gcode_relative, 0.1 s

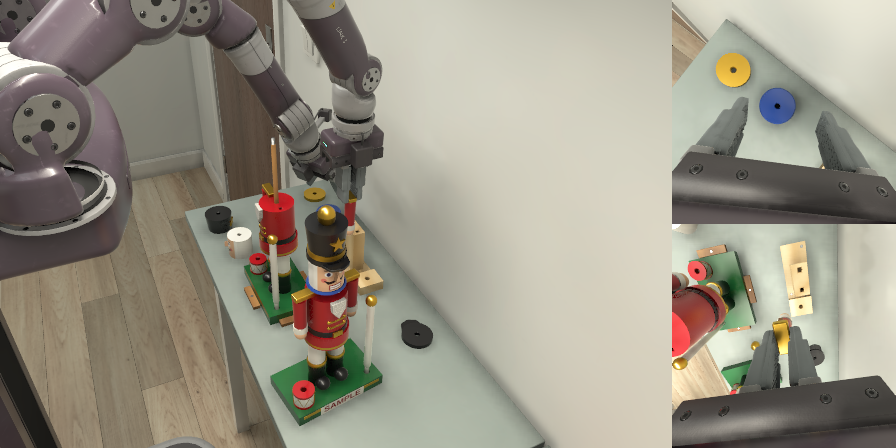R 506 -23 217, 0 4 -100, 100 0 0, 15. L 556 190 96, 41 22 -88, 47 -89 -1, 76. Base. Camera 116 -797 780, 34 73 -59, 91 -42 1

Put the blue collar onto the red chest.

T1 G91 G1 X-20.5 Y-1.6 Z7.8 A-0.4 B-0.2 C0.4 S10.5
T2 G91 G1 X1.9 Y2.9 Z-14.0 A0.6 B-0.3 C-0.9 S75.6
